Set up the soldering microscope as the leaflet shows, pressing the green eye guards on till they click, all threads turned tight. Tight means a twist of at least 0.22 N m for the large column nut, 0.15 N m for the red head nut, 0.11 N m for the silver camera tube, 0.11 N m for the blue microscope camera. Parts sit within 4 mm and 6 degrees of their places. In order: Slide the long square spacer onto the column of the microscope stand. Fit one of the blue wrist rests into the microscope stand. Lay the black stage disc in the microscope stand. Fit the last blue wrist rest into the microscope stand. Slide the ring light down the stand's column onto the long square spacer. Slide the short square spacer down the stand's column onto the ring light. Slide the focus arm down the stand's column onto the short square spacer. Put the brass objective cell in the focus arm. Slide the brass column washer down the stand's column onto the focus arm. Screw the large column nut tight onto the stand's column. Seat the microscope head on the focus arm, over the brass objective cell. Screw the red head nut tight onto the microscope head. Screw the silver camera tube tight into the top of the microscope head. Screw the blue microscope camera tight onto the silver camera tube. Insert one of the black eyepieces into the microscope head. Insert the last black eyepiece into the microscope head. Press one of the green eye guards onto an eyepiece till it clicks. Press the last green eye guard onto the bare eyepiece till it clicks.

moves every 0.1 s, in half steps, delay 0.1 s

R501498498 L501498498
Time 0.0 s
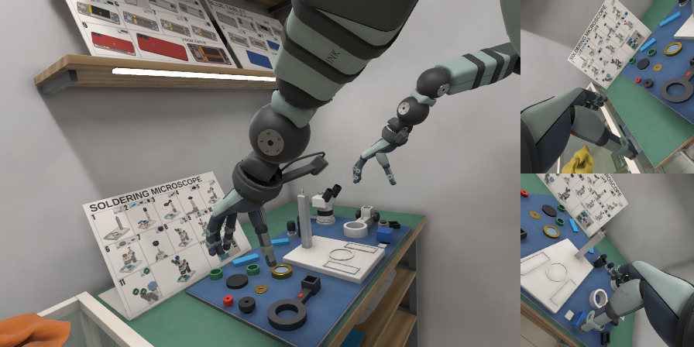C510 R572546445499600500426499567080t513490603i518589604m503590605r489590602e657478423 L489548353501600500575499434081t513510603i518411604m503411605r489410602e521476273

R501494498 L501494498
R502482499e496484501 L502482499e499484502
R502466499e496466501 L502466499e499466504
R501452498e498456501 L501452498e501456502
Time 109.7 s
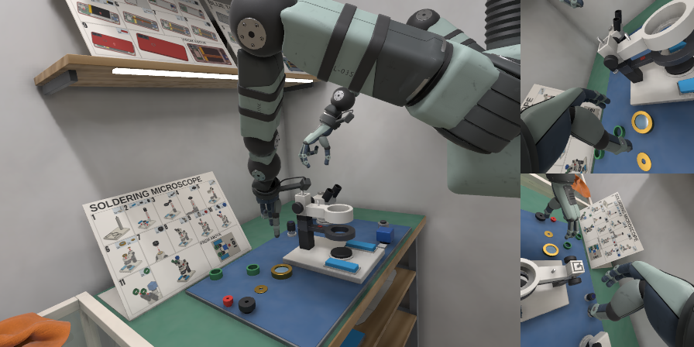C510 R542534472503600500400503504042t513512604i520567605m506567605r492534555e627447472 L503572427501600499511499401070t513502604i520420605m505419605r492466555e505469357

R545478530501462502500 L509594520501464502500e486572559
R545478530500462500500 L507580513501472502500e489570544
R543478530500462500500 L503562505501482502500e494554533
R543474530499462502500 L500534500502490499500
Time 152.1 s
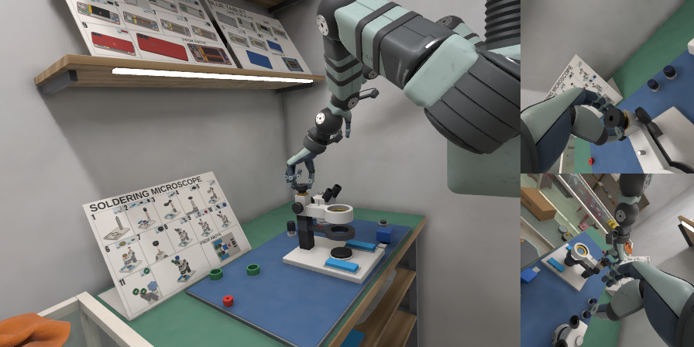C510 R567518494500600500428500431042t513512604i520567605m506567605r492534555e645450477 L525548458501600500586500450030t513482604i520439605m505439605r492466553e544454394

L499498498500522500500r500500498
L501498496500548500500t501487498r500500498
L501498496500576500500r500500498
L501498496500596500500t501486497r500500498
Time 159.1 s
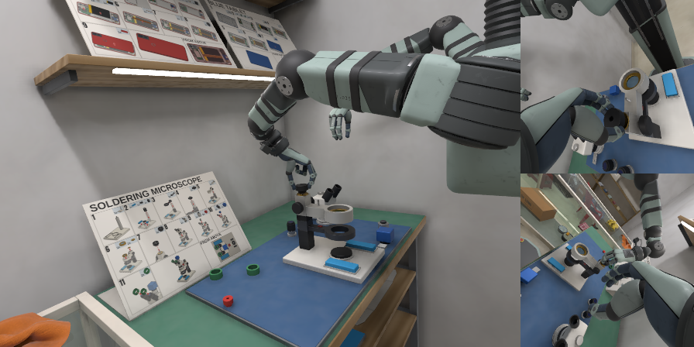C510 R567518494500600500428500431042t513512604i520567605m506567605r492534555e645450477 L525548458500600500400500500030t514482604i520440605m505440605r492464547e522479395

hold
hold
hold
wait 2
L502498493
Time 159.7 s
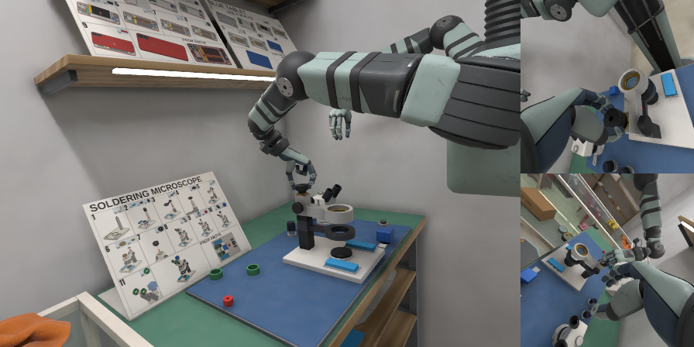C510 R567518494500600500428500431042t513512604i520567605m506567605r492534555e645450477 L525548458500600499400500500030t513482604i520440605m505440605r492464547e522479395

hold
hold
hold
Lt500487497i500506499m500507498
L501498496500496500500t500496499i500502499m500502499
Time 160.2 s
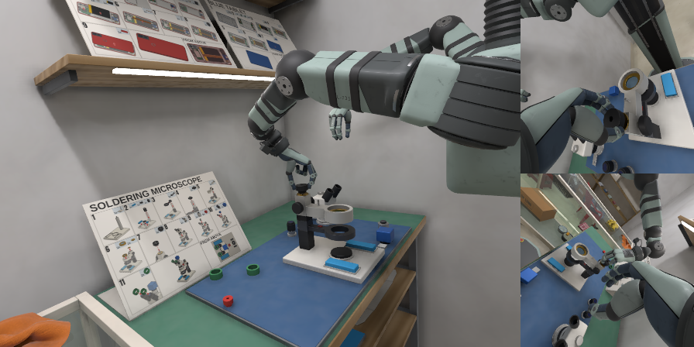C510 R567518494500600500428500431042t513512604i520567605m506567605r492534555e645450477 L525548458500600499400500499030t513482604i520440605m505440605r492464547e522479395

L501498496500490500500t500501500i500499500m500499500
L501498496500482500500
L501498496500464500500i500499500m500499500
L501498496500442500500t501500500i500499500m500499500
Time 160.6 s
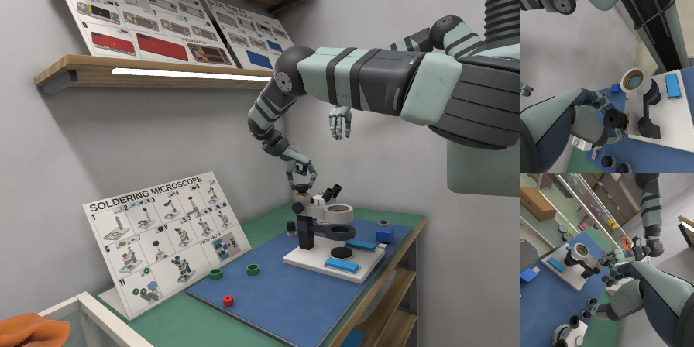C510 R567518494500600500428500431042t513512604i520567605m506567605r492534555e645450477 L525548457500600499402500479033t512484604i520439605m505438605r492464547e521476392

L501498496500418500500t501503500i500497500m500497500
L501498498500402500500t500505500i499493500m500494500r500501502e484444440
L501498498502394499500i499495500r500501504
L501498496502394501500r500501505
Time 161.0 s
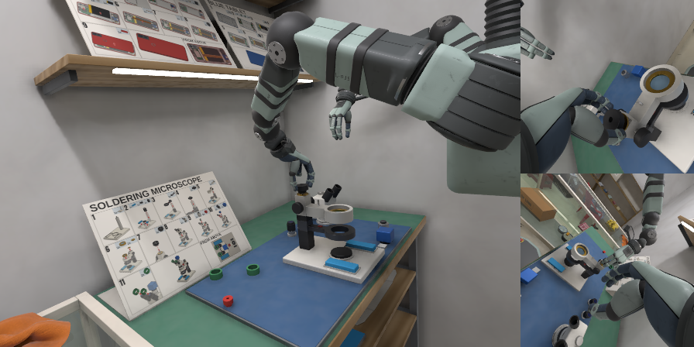C510 R567518494500600500428500431042t513512604i520567605m506567605r492534555e645450477 L525549457501600499442500418043t513488604i520433605m505432606r492465550e518464380

L501498498501394502500t500501500m500500499r500501505
L502498499500394500500m500501500r500501504
L500498500500392500500
L500498500501392502500
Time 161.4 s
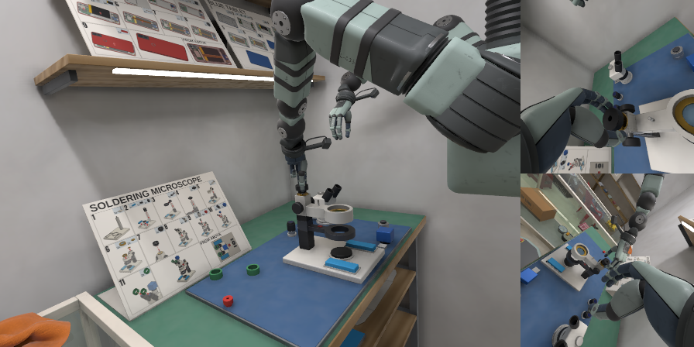C510 R567518494500600500428500431042t513512604i520567605m506567605r492534555e644450477 L526548457501600499508499400044t513489604i520433605m505433605r492467555e524455378

L502498499501392502500
L501500498502394499500e572500564
L499498498502404499500
L499500498500420500500
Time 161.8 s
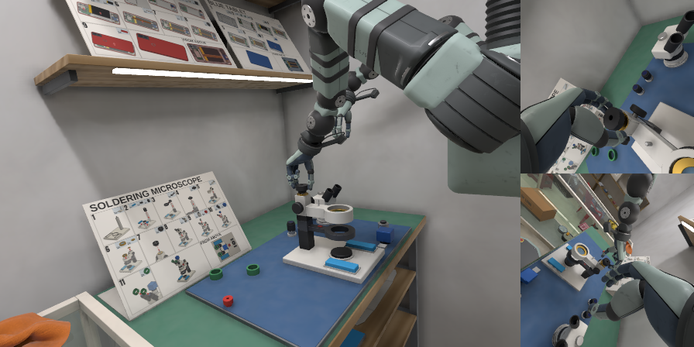C510 R567518494500600500428500431042t513512604i520567605m506567605r492534555e644450477 L526548457501600500574499433044t513489604i520433605m505433605r492467555e539453389

L499500498501452502500
hold
L499498496500498500500
hold
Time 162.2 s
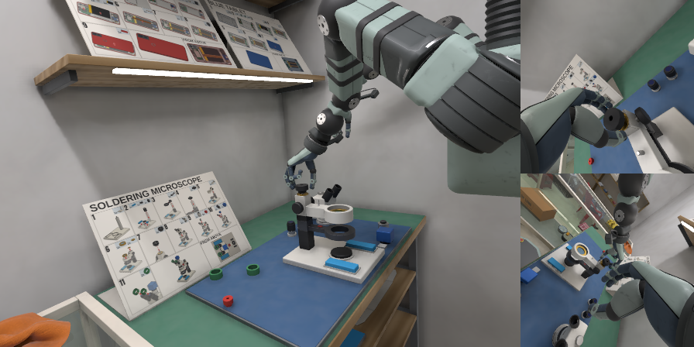C510 R567518494500600500428500431042t513512604i520567605m506567605r492534555e644450477 L526548458500600500587500450044t513489604i520433605m505433605r492467555e544454394

hold
hold
hold
hold
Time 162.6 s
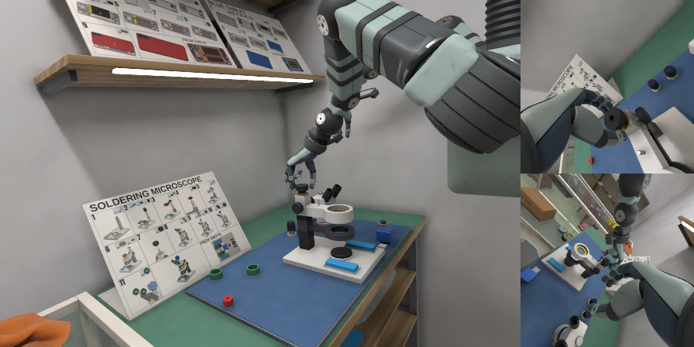C510 R567518494500600500428500431042t513512604i520567605m506567605r492534555e644450477 L526548458500600500587500450044t513489604i520433605m505433605r492467555e544454394

L499500498
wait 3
Lt500496500i500503500m500504500
Lt500495500i500505500m500505500
Lt500495500m500505500
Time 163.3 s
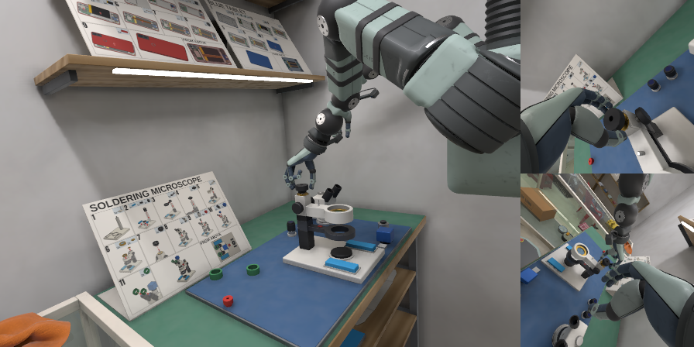C510 R567518494500600500428500431042t513512604i520567605m506567605r492534555e644450477 L525548458500600500587500450040t513487604i519434605m505435605r492467555e544454394

Lt500496500i500504500m500505500
Lt500496500i501500500m500501500
Lt500496500i500499500
Li500502500m500503499
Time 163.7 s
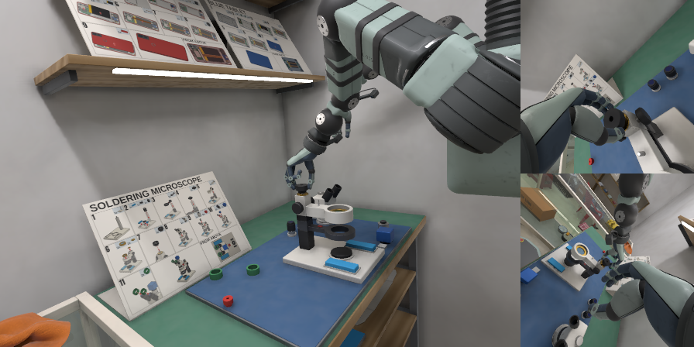C510 R567518494500600500428500431042t513512604i520567605m506567605r492534555e644450477 L525548458500600500587500450033t513482605i520437605m505438606r492467555e544454394

Lt501491498i499505499m500507498r500499499
Lt501485496i499509499m500510497r500500497
Lt501485496m500510497
L501498498500512500500t501484496i499509499m500511497r500500498
L501498498500534500500r500500498
L501498496500562500500r500500498
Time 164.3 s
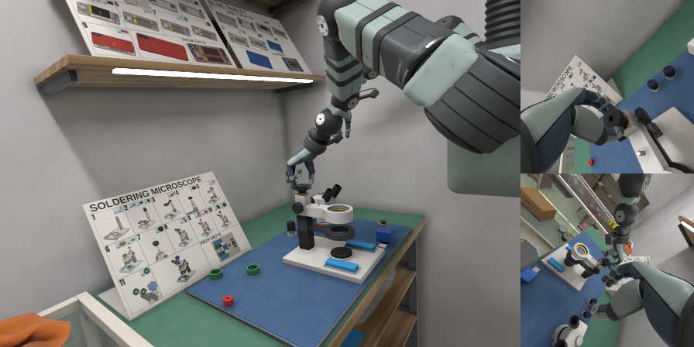C510 R567518494500600500428500431042t513512604i520567605m506567605r492534555e644450477 L525548458500600500580500440030t513482604i519439605m506439605r492466552e542453392

L501498496499588498500i500508498r500500498
L503500495499602498500
L503500495502608499500r500500498
L503498495502608499500
